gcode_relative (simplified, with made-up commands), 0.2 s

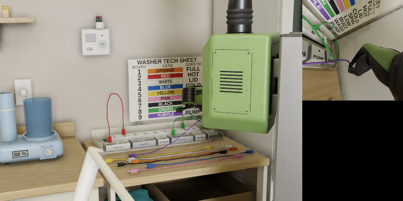R 311 -691 129, -44 -45 -78, 20 -89 40, 2, tips 15 34 124, 16 58 126, 6 44 67, -10 41 60. Base. Camera -189 1037 542, 42 -89 -19, -91 -42 -1

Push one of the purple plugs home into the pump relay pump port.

G91 G1 X6.4 Y-4.2 Z4.2 A-0.9 B-6.8 C-4.5 S0.0
